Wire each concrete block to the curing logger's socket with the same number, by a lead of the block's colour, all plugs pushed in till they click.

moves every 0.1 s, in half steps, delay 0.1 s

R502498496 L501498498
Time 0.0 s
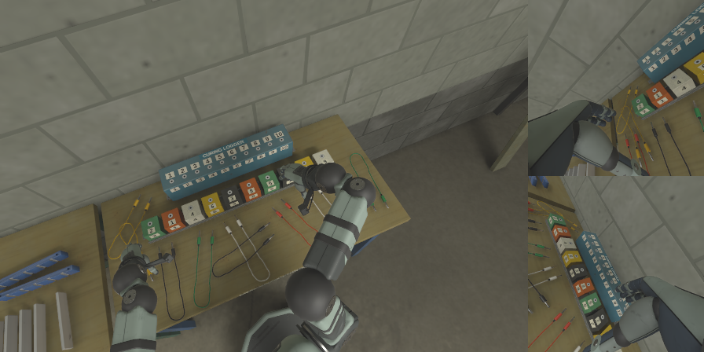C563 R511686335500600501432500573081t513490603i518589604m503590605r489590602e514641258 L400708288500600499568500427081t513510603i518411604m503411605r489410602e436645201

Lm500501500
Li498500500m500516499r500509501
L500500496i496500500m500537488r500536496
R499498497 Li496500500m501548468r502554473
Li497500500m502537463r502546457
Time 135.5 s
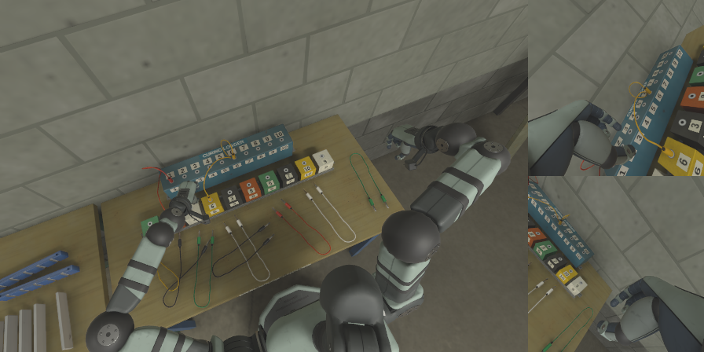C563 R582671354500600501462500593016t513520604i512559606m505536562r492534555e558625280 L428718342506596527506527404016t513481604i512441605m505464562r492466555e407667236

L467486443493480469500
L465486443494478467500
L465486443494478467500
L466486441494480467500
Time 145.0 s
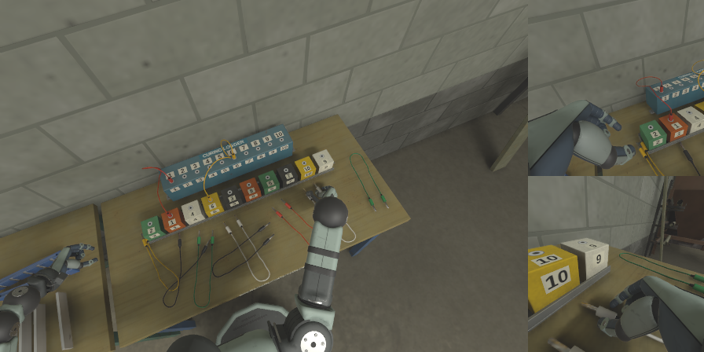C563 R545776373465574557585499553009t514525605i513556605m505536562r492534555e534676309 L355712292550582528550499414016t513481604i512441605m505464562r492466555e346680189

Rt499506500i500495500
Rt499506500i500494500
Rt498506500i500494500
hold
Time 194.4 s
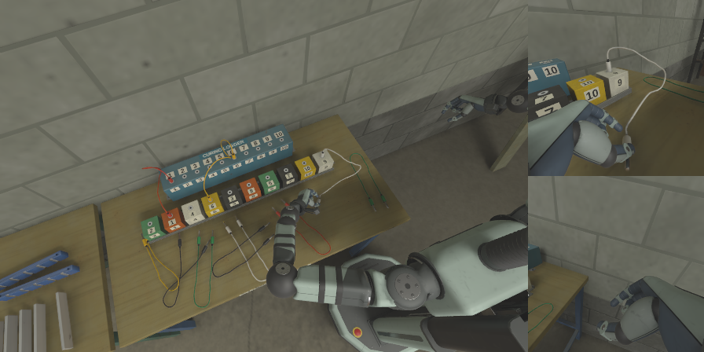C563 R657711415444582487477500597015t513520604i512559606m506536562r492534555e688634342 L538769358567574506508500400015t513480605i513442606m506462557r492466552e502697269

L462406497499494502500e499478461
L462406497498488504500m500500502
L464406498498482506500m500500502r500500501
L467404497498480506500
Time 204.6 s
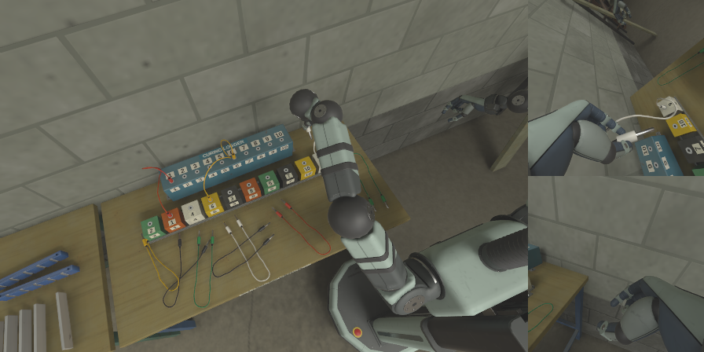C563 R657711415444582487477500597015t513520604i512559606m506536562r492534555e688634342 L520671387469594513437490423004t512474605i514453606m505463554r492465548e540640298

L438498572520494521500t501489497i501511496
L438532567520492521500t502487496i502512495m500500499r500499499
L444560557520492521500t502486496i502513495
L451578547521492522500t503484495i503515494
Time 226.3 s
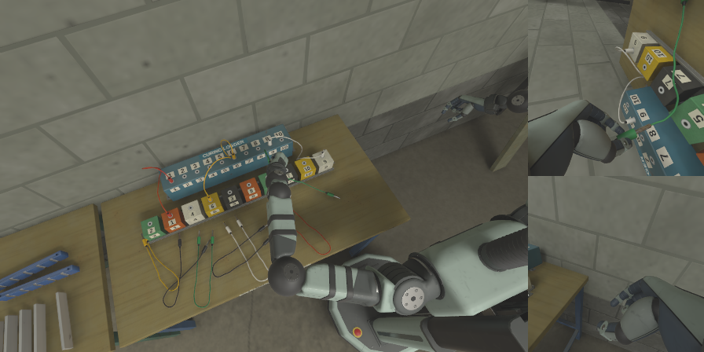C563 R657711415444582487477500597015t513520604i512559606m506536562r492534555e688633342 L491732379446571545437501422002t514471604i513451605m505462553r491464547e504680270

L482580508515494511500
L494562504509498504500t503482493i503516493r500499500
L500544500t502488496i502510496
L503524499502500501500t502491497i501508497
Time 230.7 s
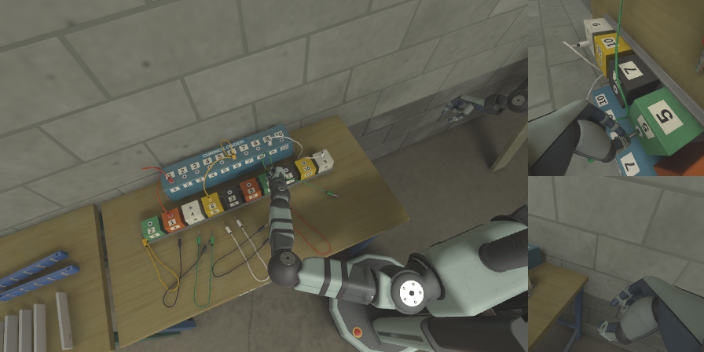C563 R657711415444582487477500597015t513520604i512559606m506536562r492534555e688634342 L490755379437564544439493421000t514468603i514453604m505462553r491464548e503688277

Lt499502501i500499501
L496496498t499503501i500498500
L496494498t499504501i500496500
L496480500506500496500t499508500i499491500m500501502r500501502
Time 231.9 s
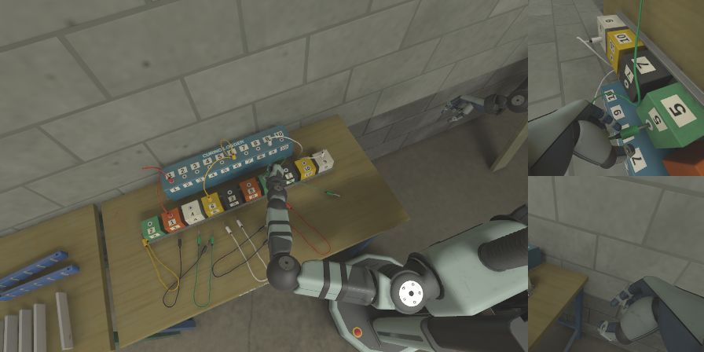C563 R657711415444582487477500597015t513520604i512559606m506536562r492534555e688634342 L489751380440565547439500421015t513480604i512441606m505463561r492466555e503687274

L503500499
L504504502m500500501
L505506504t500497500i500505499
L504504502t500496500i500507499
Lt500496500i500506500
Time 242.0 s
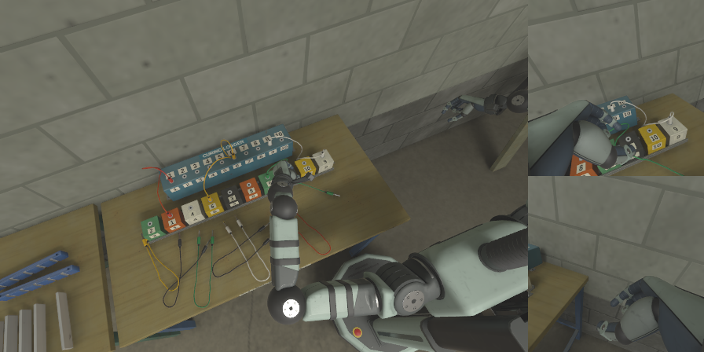C563 R657711415444582487477500597015t513520604i512559606m506536562r492534555e688634342 L513711359550582529550500413016t513480605i513441605m505464562r492466555e504682256

hold
hold
hold
L502500496
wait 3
B500503500
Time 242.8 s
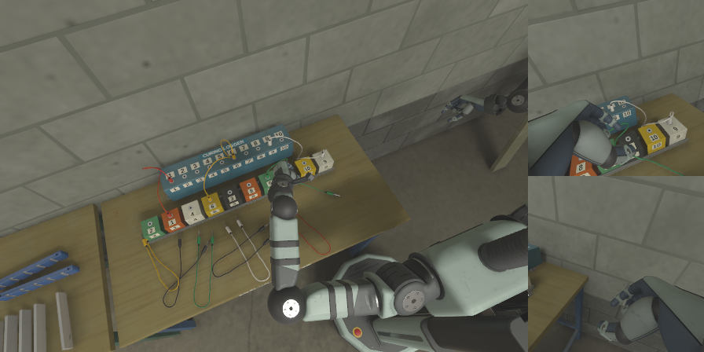C563 R657711415444582487477500597015t513520604i512559606m506536562r492534555e688634342 L513711359550582529550500413016t513480605i513441605m505464562r492466555e504683256

B500513500
B500526500
B499539500
B499548500
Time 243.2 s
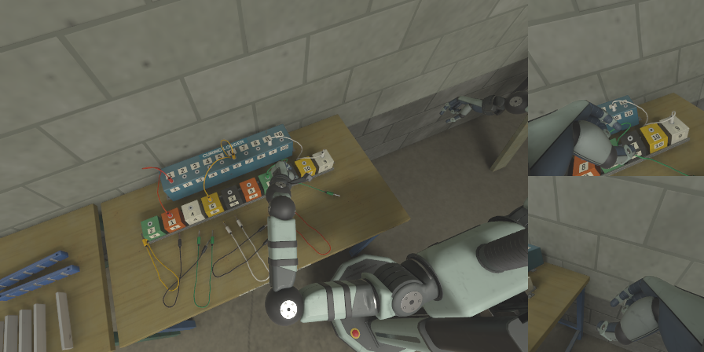C563 R652711413444581487477500597015t513520604i512559606m506536562r492534555e679634339 L509711357549582528549500413016t513480605i513441605m505464562r492466555e495683253

B499556500
B500558500
B499556500
B499552500
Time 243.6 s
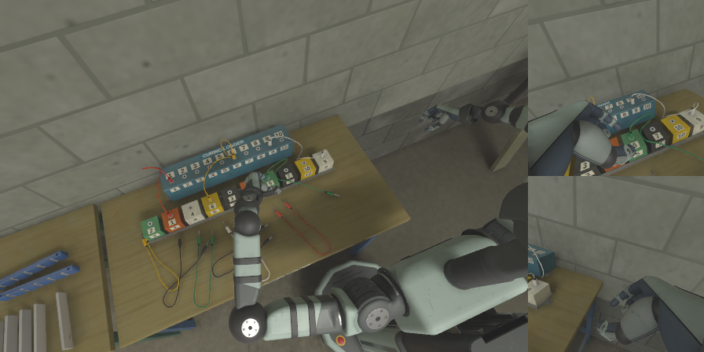C563 R625710402444582487477500597015t513520604i512559606m506536562r492534555e657634330 L482712346550582529550500413016t513480605i513441605m505464562r492466555e473683244

B499543500
B500532501
B500519501
hold
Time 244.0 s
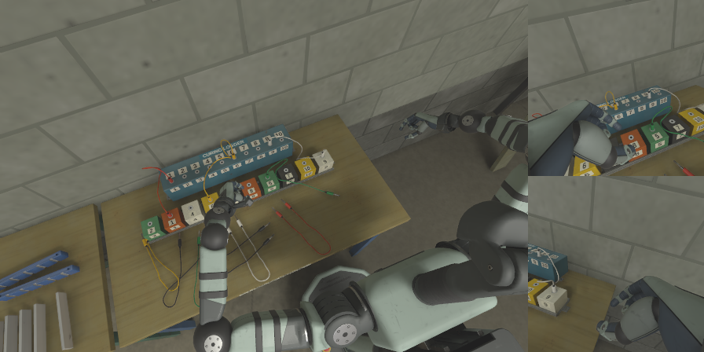C563 R611710397444582487477500597015t513520604i512559606m506536562r492534555e644634325 L468712340550582529550500413016t513480605i513441605m505464562r492466555e459682238

hold
hold
hold
hold
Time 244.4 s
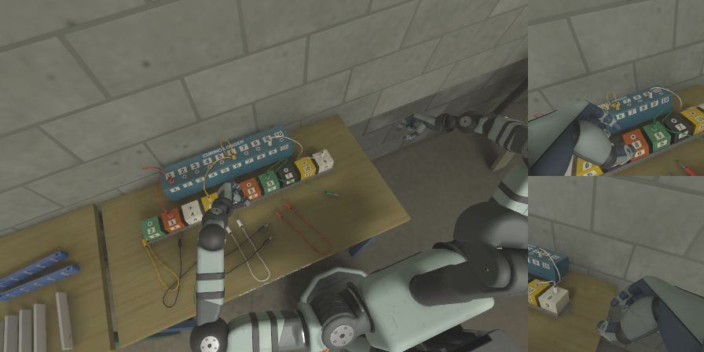C563 R613711398444582487477500597015t513520604i512559606m506536562r492534555e644634324 L470711342549582528549500413016t513480605i513441605m505464562r492466555e460682238

hold
hold
hold
hold
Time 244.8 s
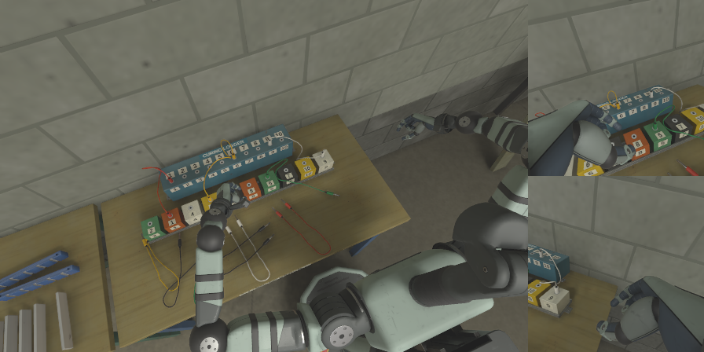C563 R612711397444582487477500597015t513520604i512559606m506536562r492534555e644634324 L469711341550582529550500413016t513480605i513441605m505464562r492466555e459683238

L525504508500508500500
L547512517501516498500
L569526526501520498500
L580538531500522496500
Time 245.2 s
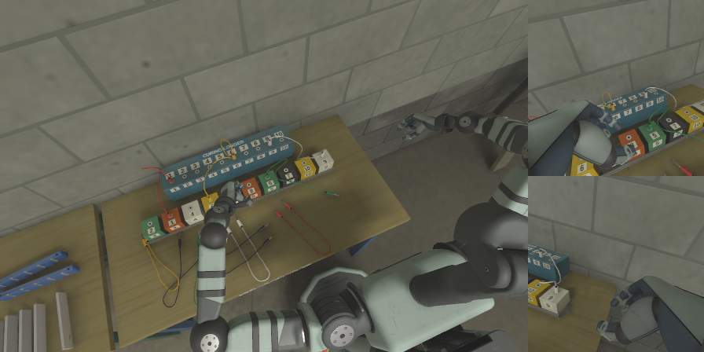C563 R612711397444582487477500597015t513520604i512559606m506536562r492534555e644634324 L475713343552581525543500410016t513480605i513441605m505464562r492466555e459681241

L586546533500524496500
L585550535502524496500
L584550532502524496500
L582552531502524496500
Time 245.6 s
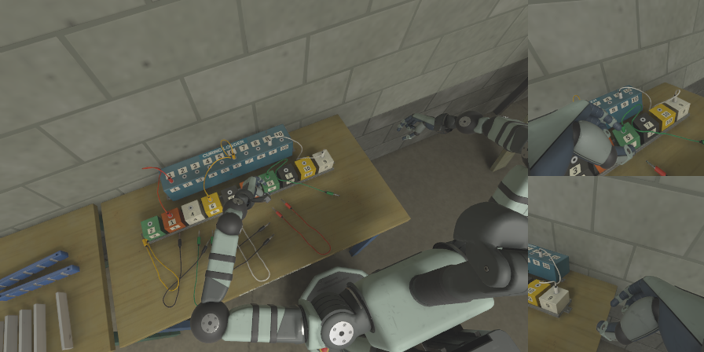C563 R612711397444582487477500597015t513520604i512559606m506536562r492534555e644634324 L495725351559580514525499403016t513480605i513441605m505464562r492466555e459680251

L582552531502524496500
L580554533501524498500
L580556533501524498500e512520576
L579558530502524496500e518524579
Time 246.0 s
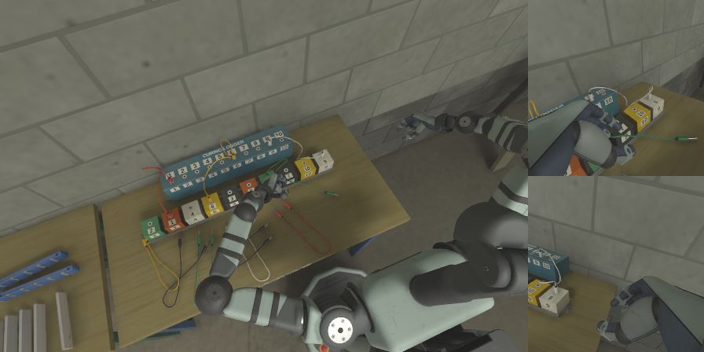C563 R612711397444582487477500597015t513520604i512559606m506536562r492534555e644634324 L513737358562578503507499400016t513480605i513441605m505464562r492466555e462681266

L577558529500522496500e521524576
L577558529500522496500
L577562529502524496500
L573564528502524496500
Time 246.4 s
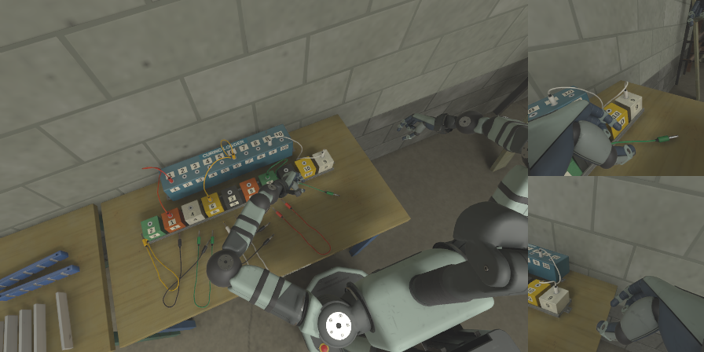C563 R612711397444582487477500597015t513520604i512559606m506536562r492534555e644634324 L527748364564577494492498400016t513480605i513441605m505464562r492466555e467687283

L566566525502522496500
L558566522502522496500
L542556513501520498500
L526544506501516498500
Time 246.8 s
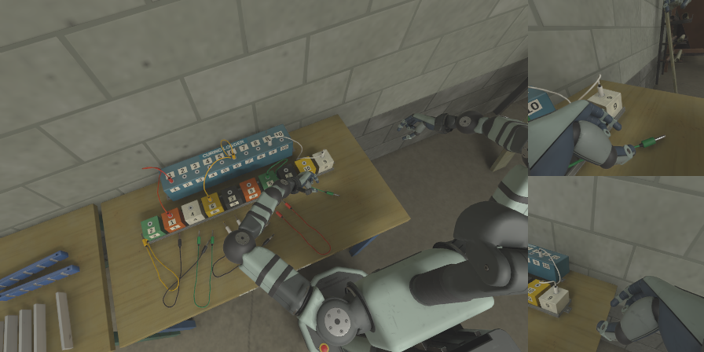C563 R612711397444582487477500597015t513520604i512559606m506536562r492534555e644634324 L540762369564575483475499403016t513480605i513441605m505464562r492466555e476695296

L510524502
hold
L499498497500500500500
hold
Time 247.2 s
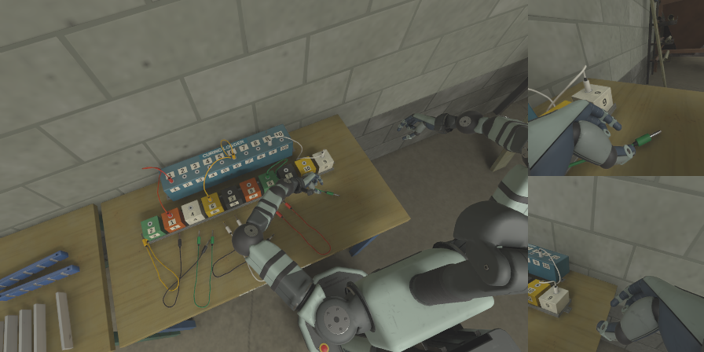C563 R612711397444582487477500597015t513520604i512559606m506536562r492534555e644634324 L543766369564574480470500405016t513480605i513441605m505464562r492466555e477697298

hold
L501498498
hold
L510504497
L526514495
L536524495
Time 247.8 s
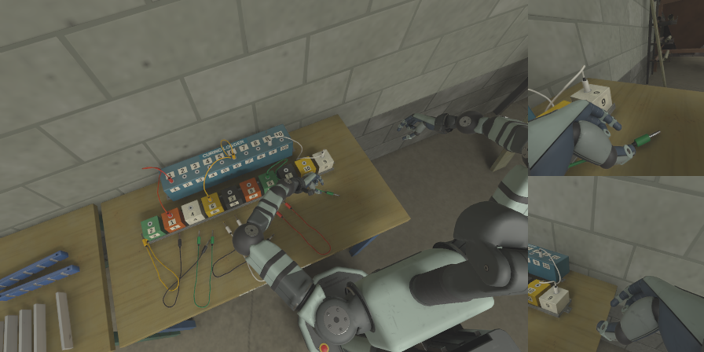C563 R612711397444582487477500597015t513520604i512559606m506536562r492534555e644634324 L545768369564574480470500405016t513480605i513441605m505464562r492466555e478698299

L536532495
L529536497500498500500
L520538498
L512532496502498501500
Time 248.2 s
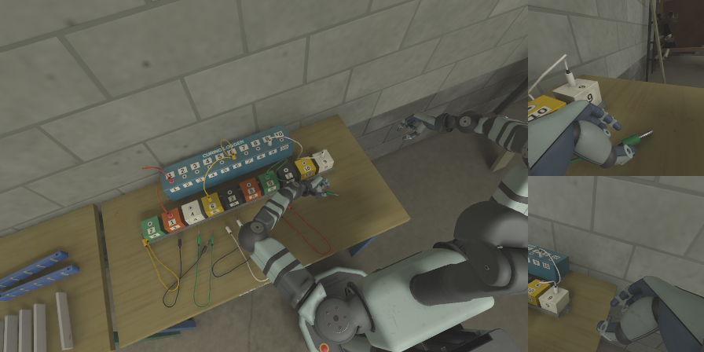C563 R613711397444582487477500597015t513520604i512559606m506536562r492534555e644634324 L552775369564574480471499404016t513480605i513441605m505464562r492466555e482703302

L508524497e507526503
L503516497500498500500
hold
hold
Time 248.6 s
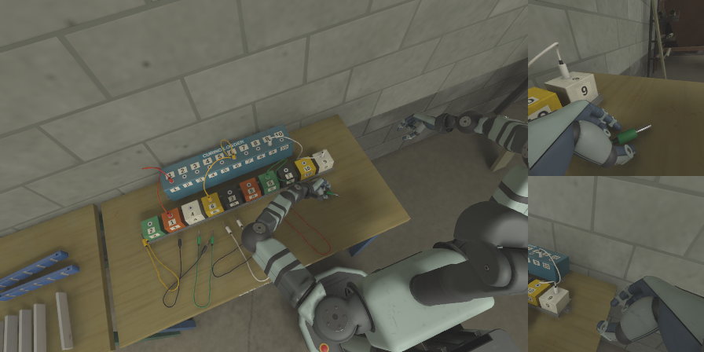C563 R612711397444582487477500597015t513520604i512559606m506536562r492534555e644633324 L553779369564575481472500404016t514480605i513441605m505464562r492466555e483706302

hold
L500504496t499498500i500502500
Lt499495500i500505500
hold
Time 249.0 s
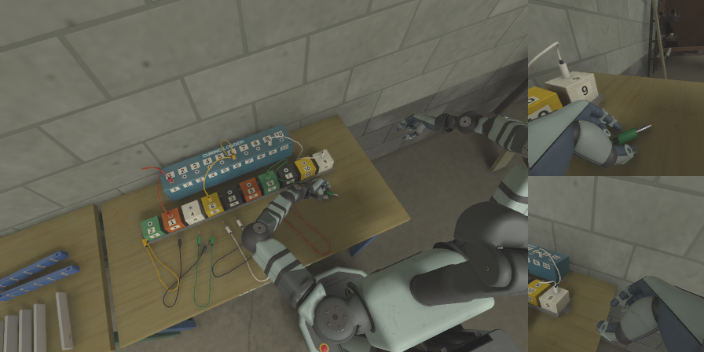C563 R612711397444582487477500597015t513520604i512559606m506536562r492534555e644634324 L553779369564575481472500404013t514479605i513442606m505464562r492466555e482706302

L500504496500500500500t499495500i500505500
Lt498495500i500506500
R499498497 Lt498495500i500506500
Lt498495500i500507500
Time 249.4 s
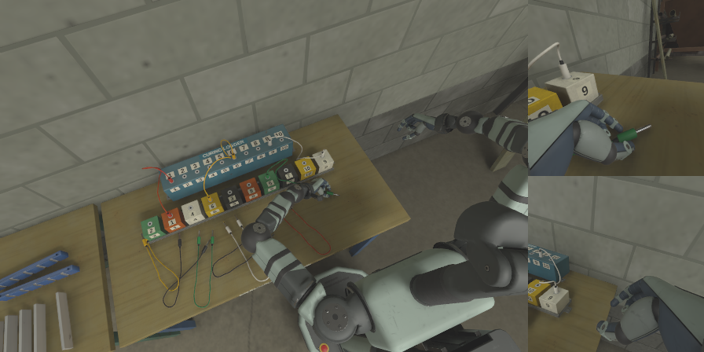C563 R612711397444582487477500597015t513520604i512559606m506536562r492534555e644634324 L553779369564574481472500404007t514475605i513446606m505464562r492466555e482706302

Lt498494499i500507499
L500504496t498493499i500508499
Lt498497499i500504499
Lt499492497i501509497m500500499r500500499
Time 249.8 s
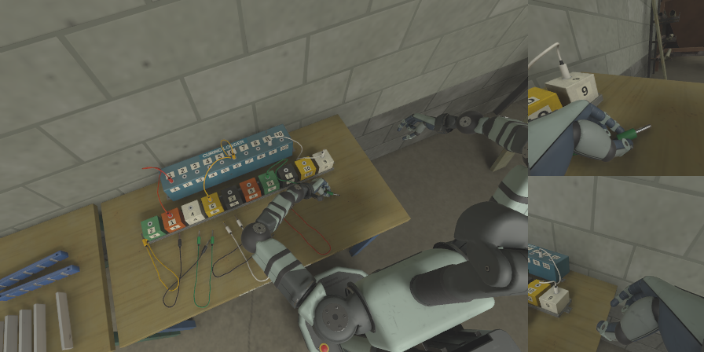C563 R612711397444582487477500597015t513520604i512559606m506536562r492534555e644634324 L553778369564574481472500404003t514472605i513449606m505464562r492466555e482706302

Lt500487495i503514494m500500497r500500498
L500502496t500483494i503517493
L500492496m500500497r500500497
L500478496t500484495m500500497
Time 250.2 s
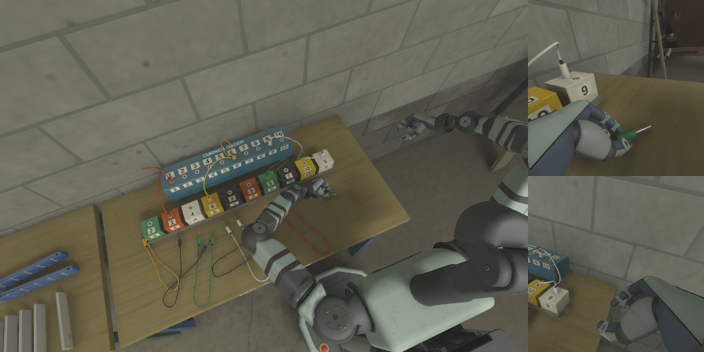C563 R612711397444582487477500597015t513520604i512559606m506536562r492534555e644634324 L553778369564575481472500404002t513472604i513451605m505464559r492466552e482706302

L500460496t500487495i502513495r500500498
L500448496502500501500t501491497i502509497m500500497r500500498
L499432497503502503500t500492498i501507498r500500498
L499420497505504509500t501492498m500500497r500500498
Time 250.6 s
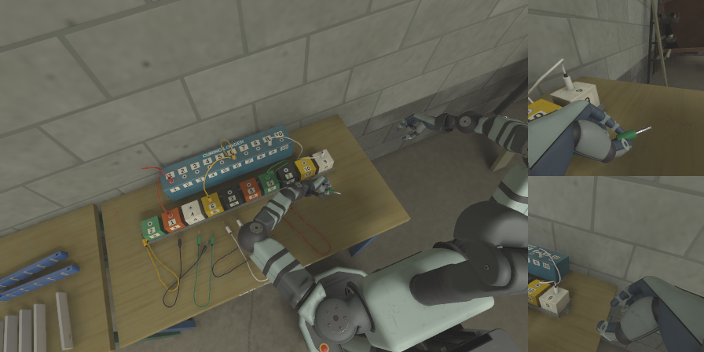C563 R612711397444582487477500597015t513520604i512559606m506536562r492534555e644633324 L553768368563575481471500404003t513472605i514451606m505463556r492466550e480699301

L494406498509504515500r500499498
L491396496512506518500m500499499
L484392498511506520500e495424481
L477392499511506520500t501491497i501509497r500499500
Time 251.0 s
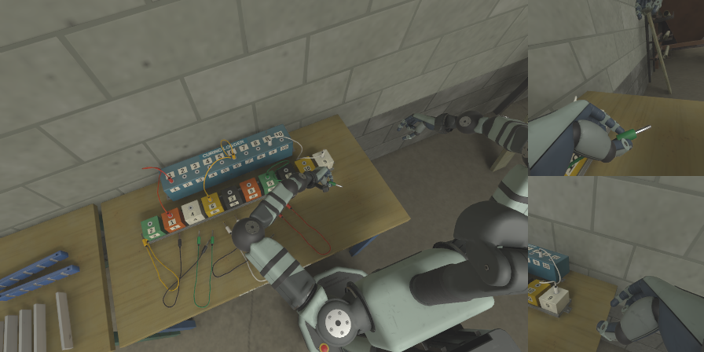C563 R612711397444582487477500597015t513520604i512559606m506536562r492534555e644633324 L550748369553584485468504406003t513472605i513450606m505463555r492465548e479683297

L466396499511506520500t501492498i501508498
L459398500513506521500
L454404501513506521500
L448406500513506521500
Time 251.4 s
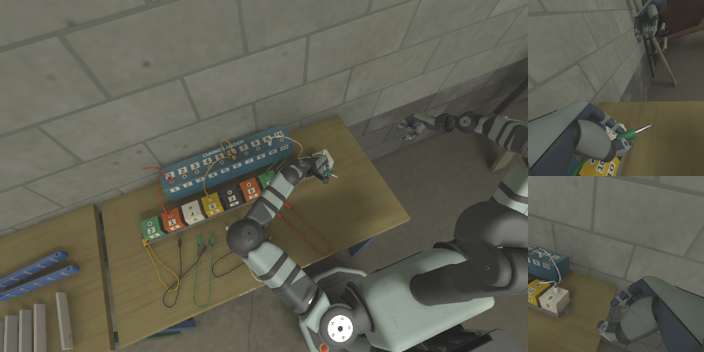C563 R612711397444582487477500597015t513520604i512559606m506536562r492534555e644633324 L542727370539592492463507407003t514472605i513450606m505462555r492465549e479668291

L443408503512506518500
L442408504512506518500
L443410503511506520500
L443410503513506521500e516460476
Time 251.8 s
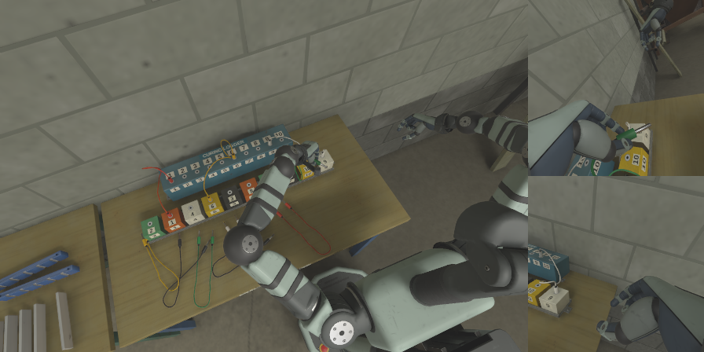C563 R612711397444582487477500597015t513520604i512559606m506536562r492534555e644633324 L529708371526597499458510410003t514472605i513450606m505462555r492465549e480656284

L445410503513506521500e516464481
L443410503513506521500
L443410503513506521500
L439414501513506521500
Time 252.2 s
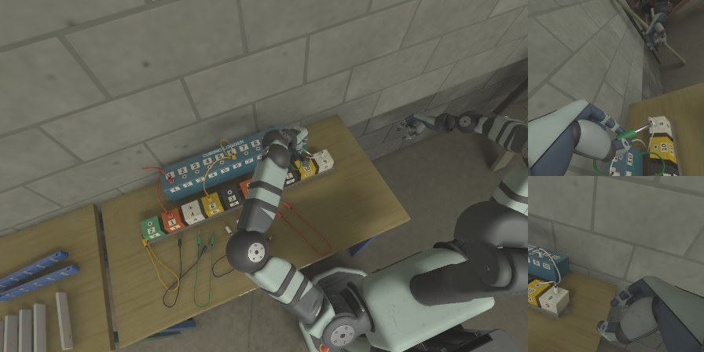C563 R612711397444582487477500597015t513520604i512559606m506536562r492534555e644633324 L515687373510599508451512414003t514472605i513450606m505462555r492465549e484648279

L436418504513506521500
L429424505513506521500
L420434506511506520500
L411444507513504521500
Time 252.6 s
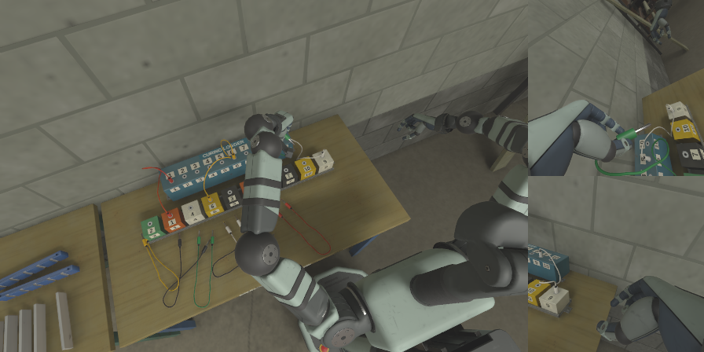C563 R612711397444582487477500597015t513520604i512559606m506536562r492534555e644633324 L501673375498599516446512417003t514472605i513450606m505462555r492465549e491642278

L406460507513504521500t501491497
L400474507513506521500t501492498m500500499
L397490508513506521500i502509497
L396504511513506521500
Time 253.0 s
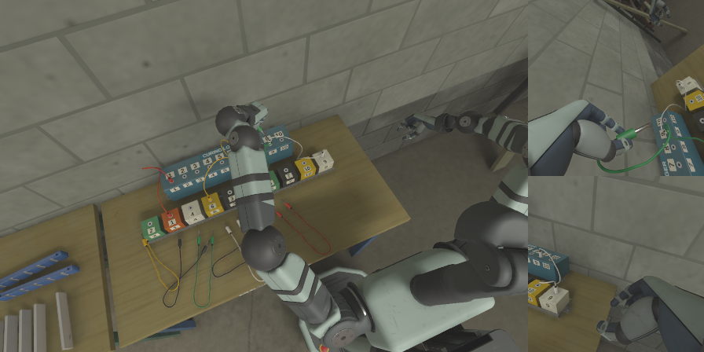C563 R612711397444582487477500597015t513520604i512559606m506536562r492534555e644633324 L477667378482595527440511421003t514472605i513450606m505462554r492465549e492643281

L401524514514506519500
L409542517514504519500t501489497i501510497r500499499
L418562521513504521500t501488496i501511496
L433574522513506521500t500492497i500507497
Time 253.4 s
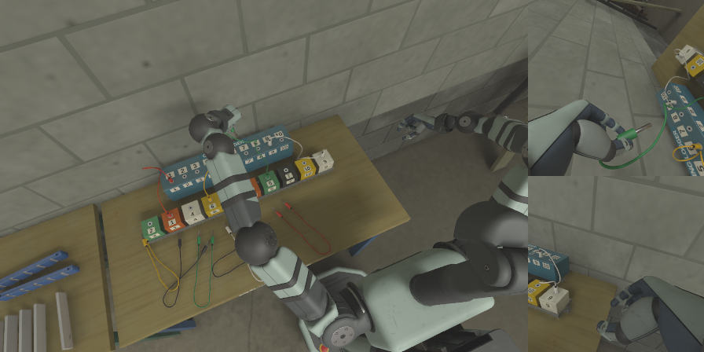C563 R612711397444582487477500597015t513520604i512559606m506536562r492534555e644633324 L458677382471588536435510424003t514472605i513451606m505462554r492464548e486650284

L448586522513506521500
L460592523513506521500
L467596523514506519500r500501500
L471598523514504519500
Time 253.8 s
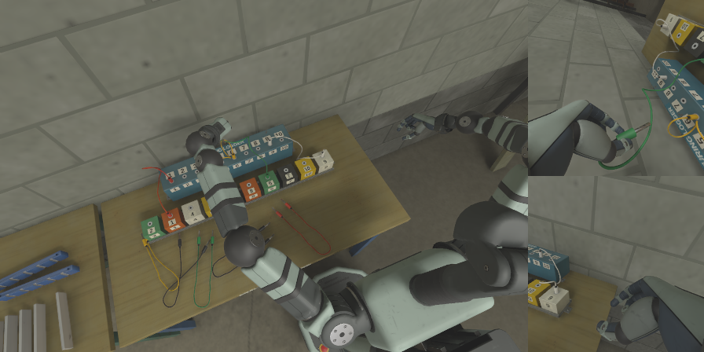C563 R612711397444582487477500597015t513520604i512559606m506536562r492534555e644633324 L448697388461580546431507428003t514472604i513450605m505462554r492464548e479658284

L473600524513504521500e472558510
L476600521513506521500
L478602517514506519500
L482600512512506518500
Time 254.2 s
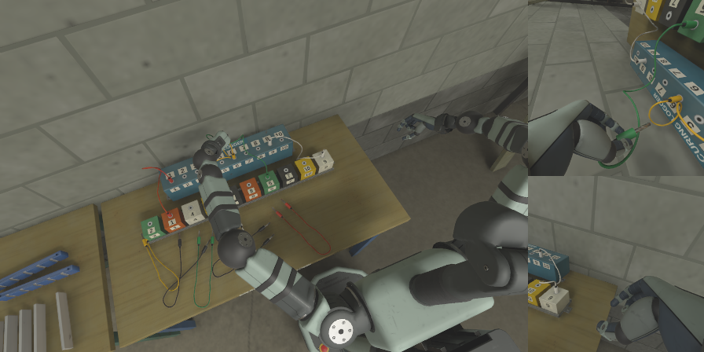C563 R612711397444582487477500597015t513520604i512559606m506536562r492534555e644634324 L444715392453570553428504431003t514472604i513450605m505462554r492465548e474670285

L488596508509504515500
L493584506507502509500
L497564501
L501544498
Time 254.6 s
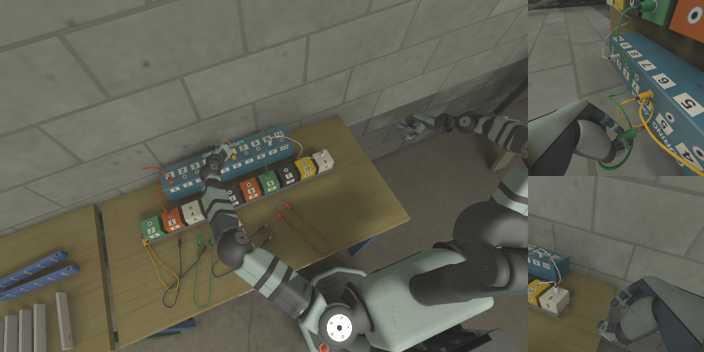C563 R612711397444582487477500597015t513520604i512559606m506536562r492534555e644633324 L441734394449564558426502433003t514472604i513450605m505462554r492465548e472680288

L501522498
hold
hold
hold
hold
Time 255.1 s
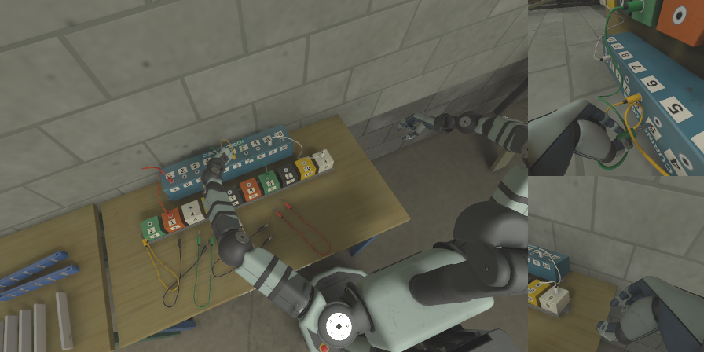C563 R612711397444582487477500597015t513520604i512559606m506536562r492534555e644633324 L441737394449564558426502433003t514472604i513450605m505462554r492465548e472682288

L502498496
hold
L502504496498500506500
L502508496496500509500
L503512499497500507500
L503516499
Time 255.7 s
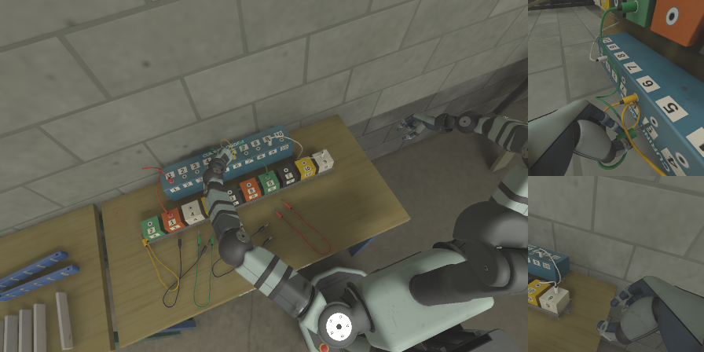C563 R612711397444582487477500597015t513520604i512559606m506536562r492534555e644633324 L441738394446563557426497433003t514472604i513450605m505462554r492465548e472681289

L503514499
L502510496
hold
hold
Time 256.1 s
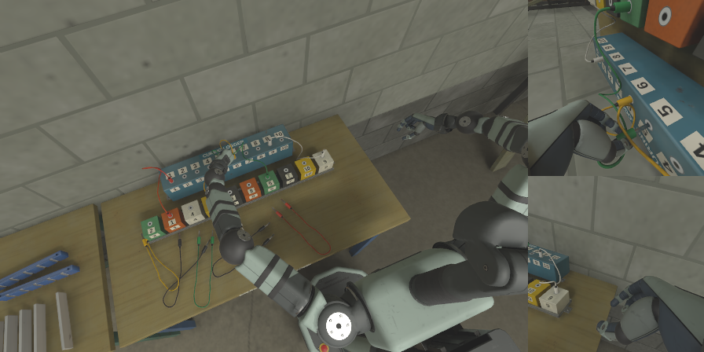C563 R612711397444582487477500597015t513520604i512559606m506536562r492534555e644633324 L441741394446563556426497433003t514472604i513450605m505462554r492465548e472683290

hold
L501500498498500499500t499491497i501510497
L501502498i502510497r500499500
L503508499t500490497m500500499
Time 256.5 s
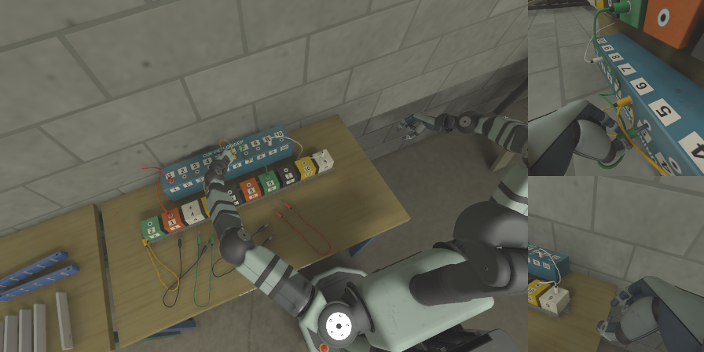C563 R612711397444582487477500597015t513520604i512559606m506536562r492534555e644633324 L441742394446563556426497433003t514472604i513450606m505462554r492464548e472683290

L501512498r499499499
L501516498
L500518496
L500520496497500501500t501488497i502513496
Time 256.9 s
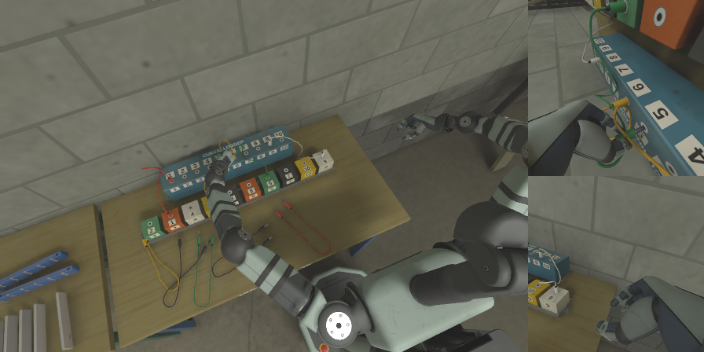C563 R612711397444582487477500597015t513520604i512559606m506536562r492534555e644633324 L442743394446563556426497433003t512472604i514450606m505462553r491464547e473685291

L498522495t502487496i502515495
Lt502485495i502517494
Lt503483494i503518493
Lt503481493i504520492
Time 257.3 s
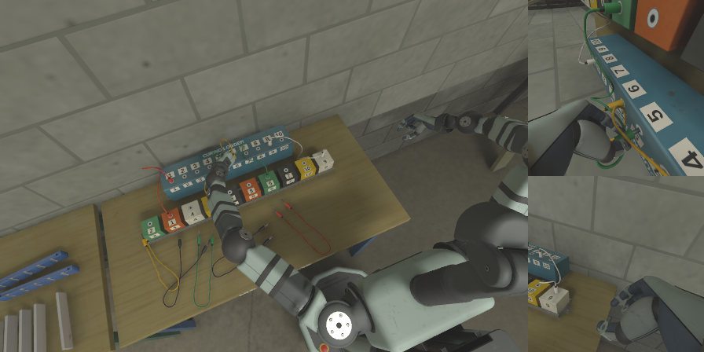C563 R612711397444582487477500597015t513520604i512559606m506536562r492534555e644634324 L442745394446563556426496433002t511471604i513451606m505463553r491464547e473686291

Lt503480492i504521490
hold
Li504521491
L498504495t503483494i503517493m500500501r501501501
L498498495t502493498i501507497m500502503r501501504
L500496496t501503500i500498499m500501505r501503506
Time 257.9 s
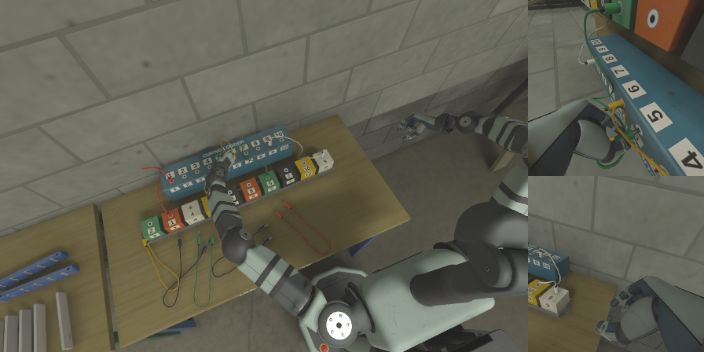C563 R612711397444582487477500597015t513520604i512559606m506536562r492534555e644634324 L441745394446563556426496433002t512471604i513450606m505463554r492464548e473685291

L500496496t501505500i500495499m500500508r500501505
L500482500502500496500t501505500r500501505
L498464506505500493500t501500500m500500505
L498464506504500495500t500495500i499497500m500500502
